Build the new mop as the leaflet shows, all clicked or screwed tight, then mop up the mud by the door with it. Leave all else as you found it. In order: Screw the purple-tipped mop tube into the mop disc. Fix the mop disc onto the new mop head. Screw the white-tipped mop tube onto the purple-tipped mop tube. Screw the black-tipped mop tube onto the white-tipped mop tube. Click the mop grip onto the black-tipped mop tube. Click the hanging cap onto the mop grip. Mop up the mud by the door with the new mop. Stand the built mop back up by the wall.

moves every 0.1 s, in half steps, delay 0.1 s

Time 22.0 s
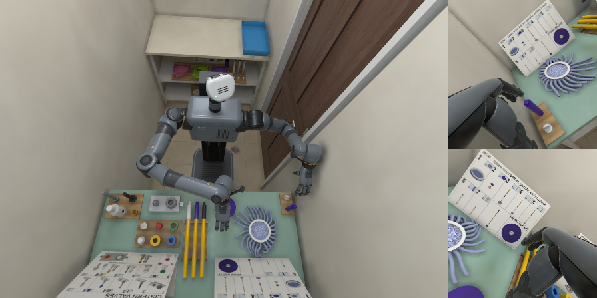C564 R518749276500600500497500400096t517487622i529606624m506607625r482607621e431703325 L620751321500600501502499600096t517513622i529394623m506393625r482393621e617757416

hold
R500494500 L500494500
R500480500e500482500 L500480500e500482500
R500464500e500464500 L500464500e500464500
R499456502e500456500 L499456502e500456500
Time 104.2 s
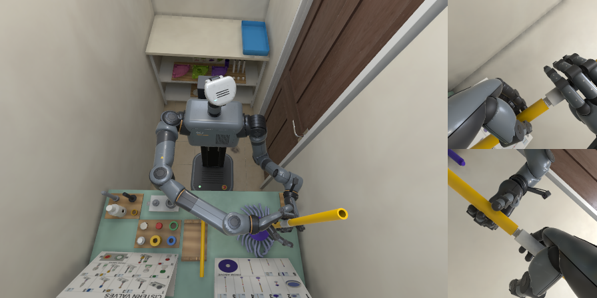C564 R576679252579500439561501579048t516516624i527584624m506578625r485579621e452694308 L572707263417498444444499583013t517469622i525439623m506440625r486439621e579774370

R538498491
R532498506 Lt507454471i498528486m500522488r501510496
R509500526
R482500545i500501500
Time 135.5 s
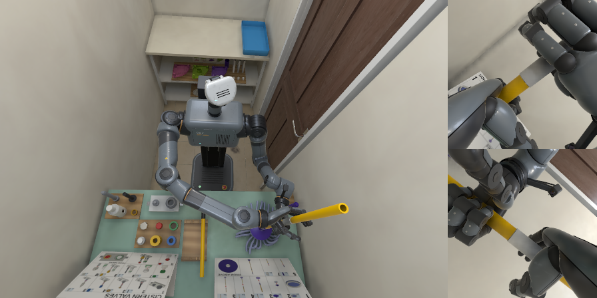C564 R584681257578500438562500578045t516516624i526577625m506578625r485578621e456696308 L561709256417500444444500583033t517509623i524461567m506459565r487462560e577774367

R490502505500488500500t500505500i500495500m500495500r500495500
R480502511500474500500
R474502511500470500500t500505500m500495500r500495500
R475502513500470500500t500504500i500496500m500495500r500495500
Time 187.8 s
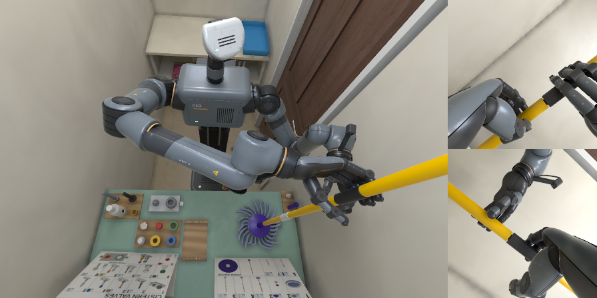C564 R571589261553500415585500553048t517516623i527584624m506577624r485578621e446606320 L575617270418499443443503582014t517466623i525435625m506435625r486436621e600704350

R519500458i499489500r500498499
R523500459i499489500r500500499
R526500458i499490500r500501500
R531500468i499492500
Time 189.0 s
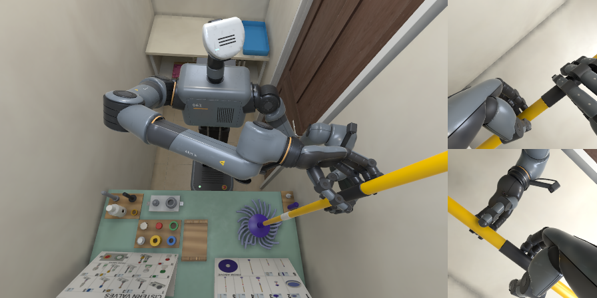C564 R570589268553500415585500553047t517516623i527580625m506579625r485579621e443603323 L575617271418499443443503582014t517466623i525435625m506435625r486436621e600704351

R489502455
R505504449
R514502454i499492500m500497499r500496500
R520502456i499490500r500496500
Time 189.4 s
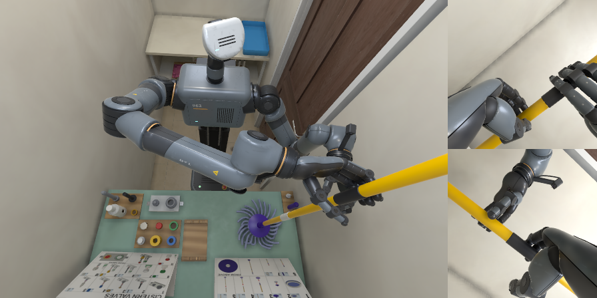C564 R570589262553500415585500553049t517516623i527585624m506578625r485579621e444605321 L575617270418499443443503582014t517466623i525435625m506435625r486436621e600704350

R522500456i499488500
R524500457i499489500m500501500r500500499
R526500458i499490500r500501500
R531502466i499492500
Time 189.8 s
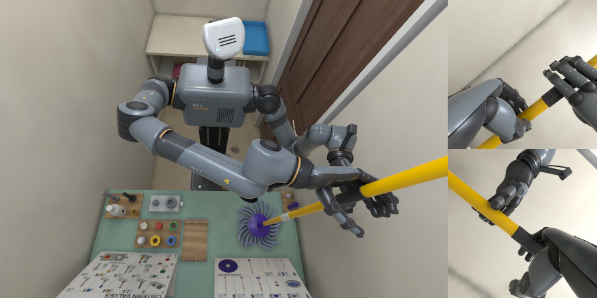C564 R577589256553501415585500553044t517516623i526576624m506577624r485577621e454609319 L575617270418499443443503582014t517466623i525434625m506435625r486436621e600704350

R531502480r500501500
R517500512
R501500536i500500501
R494500532i500504500
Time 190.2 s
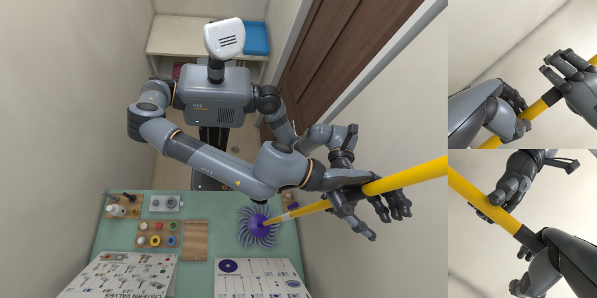C564 R580589257552500415585500552042t517516623i526571624m506578624r485577621e457608319 L576617271418499443443503582014t517466623i525435625m506435625r486436621e600704351

Ri501506500
hold
hold
R506504495
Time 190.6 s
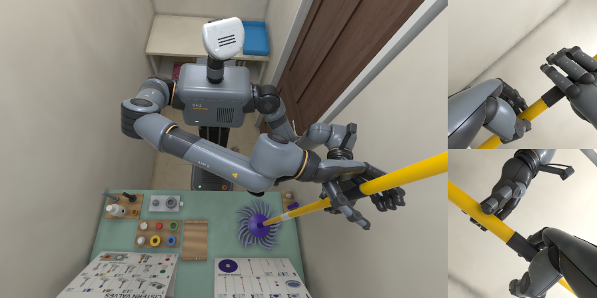C564 R579589261552500415585500552045t517516623i526577625m506578624r485578621e455606320 L576617271418499443443503582014t517466623i525435625m506435625r486436621e600704351

R502502499
hold
R500500500
R502502499
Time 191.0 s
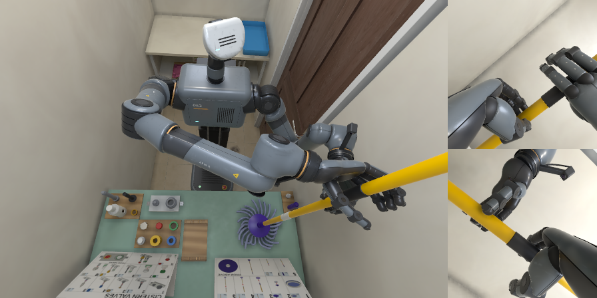C564 R580589261552500415585500552045t517516623i526577625m506578624r485578621e455606320 L576617271418499443443503582014t517466623i525435625m506435625r486436621e600704351

hold
hold
hold
R494502506500488500500t500505500i500495500m500496500r500495500
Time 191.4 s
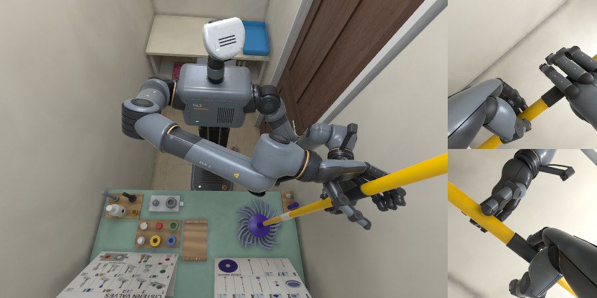C564 R580589261552500415585500552045t517516623i526577625m506578624r485578621e455606320 L576617271418499443443503582014t517466623i525435625m506435625r486436621e600704351

R485502514502474501500
R479500514502470501500t500505500i500495500m500496500
R479498514500470500500t500504500i500495500m500496500r500496500
R483500516500470500500t500504500i500495500m500496500r500496500
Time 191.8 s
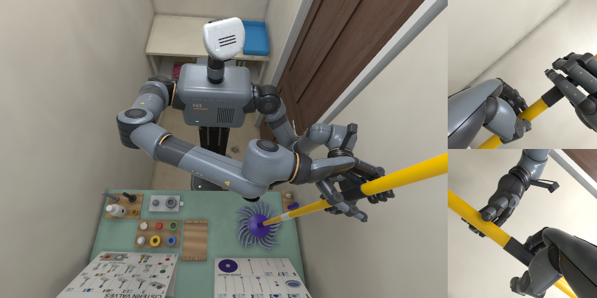C564 R577589265566501425575500566035t517521623i526572625m506573624r485573621e451612317 L576617271418499443443503582014t517466623i525435625m506435625r486436621e600704351

R486502517500470500500i500495500m500496500r500496500
R486502519500468500500t500504500i500495500m500496500r500496500
R486502517500472500500t500504500i500495500m500496500r500496500
R489500507500482500500t500504500i500499500m500496500r500496500
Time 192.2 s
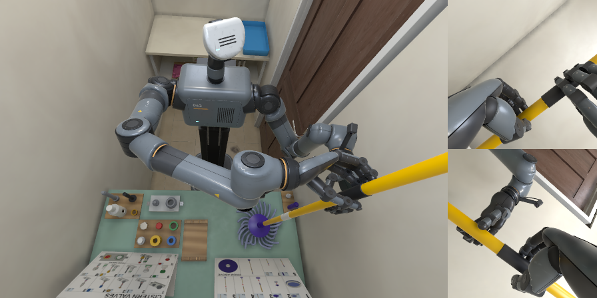C564 R573589270583500444556500583025t517526623i525566625m506568624r486567621e449620313 L576617271418499443443503582014t517466623i525435625m506435625r486436621e600704351

Rt500504500i500500499m500496500r500496500
Rt500499500i500501500m500496501r500496500
Rt501509498i499493499m500498500r500495500
Rt503531488i498481494m500492496r500496499
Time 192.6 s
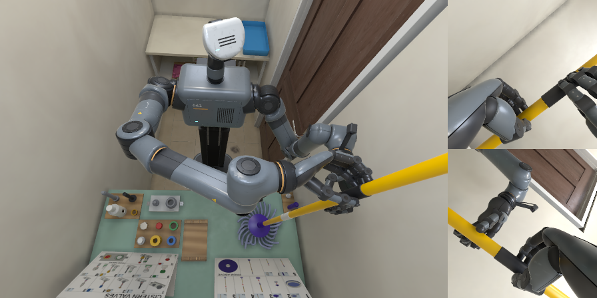C564 R573589271585500447553500585022t517526624i525565625m506565625r486563621e449621313 L576617271418499443443503582014t517466623i525435625m506435625r486436621e600704351

Rt507549473i498471487m500487493r501493498
Rt508552468i497469485m500485493r501491497
Rt509551468i497468484m500483493
Rt509551468m500483492
hold
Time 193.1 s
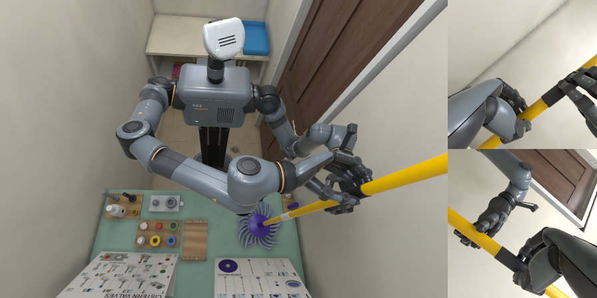C564 R573589271584500446554500584017t516530623i525564625m506564624r486563621e449621313 L576617271418499443443503582014t517466623i525435625m506435625r486436621e600704351

R502500499502502501500
R502500499502508501500
R502500501500516500500
R502500501500520500500
